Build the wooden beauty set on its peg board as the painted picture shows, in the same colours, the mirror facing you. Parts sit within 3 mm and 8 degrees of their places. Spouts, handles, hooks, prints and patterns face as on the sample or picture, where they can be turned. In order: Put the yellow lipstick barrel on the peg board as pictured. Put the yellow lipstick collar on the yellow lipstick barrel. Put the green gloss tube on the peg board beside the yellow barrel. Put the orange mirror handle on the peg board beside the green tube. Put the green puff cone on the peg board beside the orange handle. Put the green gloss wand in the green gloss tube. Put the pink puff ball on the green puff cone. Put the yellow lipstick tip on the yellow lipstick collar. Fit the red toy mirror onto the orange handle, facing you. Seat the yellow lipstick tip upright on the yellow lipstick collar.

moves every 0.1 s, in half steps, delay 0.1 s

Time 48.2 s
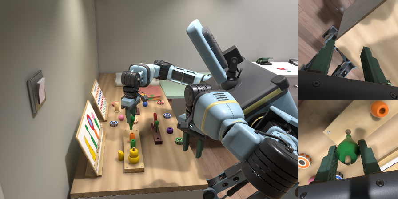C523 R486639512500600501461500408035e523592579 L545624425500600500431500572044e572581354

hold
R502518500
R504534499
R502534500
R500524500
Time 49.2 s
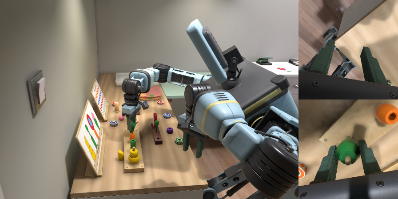C523 R486649512500600500461500408035e522596580 L545623425500600500431500572044e572581354

hold
hold
hold
R500506500500500500522
R500500500
R500476500
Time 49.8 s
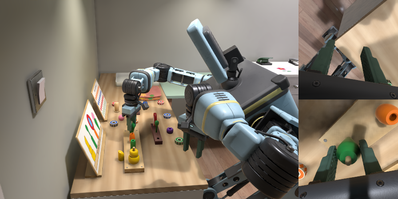C523 R486649512500600501461500408051e522596580 L545624425500600500431500572044e572581354

R500442500
R502422500
R504414499500500500487
R519418502
R539428508500504498500
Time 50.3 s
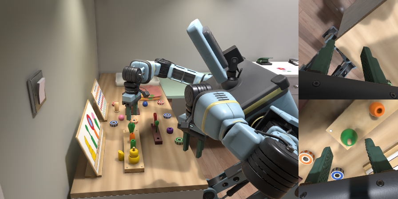C523 R489627513499600500461500408044e524588579 L545624425500600500431500572044e572581354

R566460515500516500500e523470534
R592494518500526500500
R600518520500528500500
R598532520500524498500
R575542515500518498500
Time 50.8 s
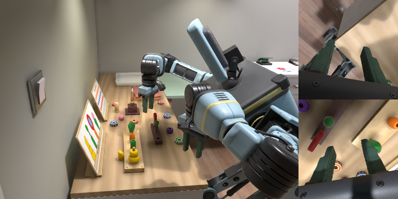C523 R512628517499600501443500418044e530585591 L545624425500600500431500572044e572581354

R549546510500512498500
R525530503
hold
hold
R500500500
hold
